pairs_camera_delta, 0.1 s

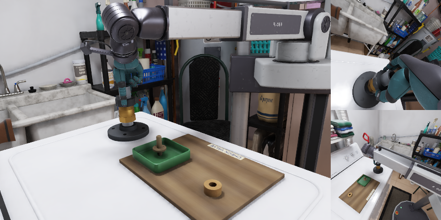R -116 -35 711, 3 95 30, -7 -30 95, 55, tips 15 10 123, 23 80 123, 6 81 123, -8 28 64, -17 31 56. Camera 287, -4 -95 -30

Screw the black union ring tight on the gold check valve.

position x=+1 y=+1 z=+0 rotation rx=-0.6 ry=-4.2 rz=-1.6 grip=+1 thumb thumb_x=-1 thumb_y=+0 thumb_z=+0 index index_x=+0 index_y=+2 index_z=+0 middle middle_x=+0 middle_y=+2 middle_z=+0 ring ring_x=+0 ring_y=+0 ring_z=-1 little little_x=+0 little_y=+0 little_z=+0
